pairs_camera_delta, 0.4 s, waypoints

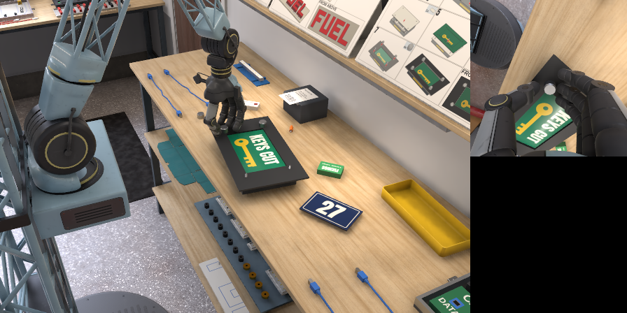R -38 -96 1519, 1 82 58, 60 -47 65, 32, tips 0 -29 176, 30 26 178, 0 26 178, -30 26 178. Camera 869, -2 -82 -57

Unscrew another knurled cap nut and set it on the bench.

position x=+0 y=-1 z=+1 rotation rx=+0.8 ry=+36.4 rz=+25.6 thumb thumb_x=+0 thumb_y=+0 thumb_z=+0 index index_x=+0 index_y=-1 index_z=+0 middle middle_x=+0 middle_y=+0 middle_z=+1 ring ring_x=+0 ring_y=+0 ring_z=+0
